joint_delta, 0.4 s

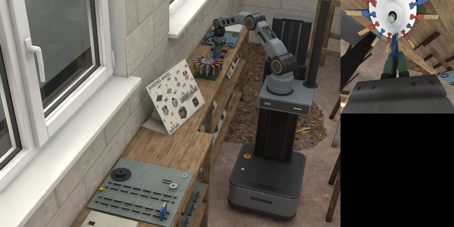R joints 126 49 67 0 64 92, -280 -469 172, 0 0 -100, -61 -79 0, 9. Torso joints 489. Base. Camera 2514 188 1437, -80 -29 -53, -34 94 0

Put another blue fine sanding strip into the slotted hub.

R502507491505499501491 B500500500
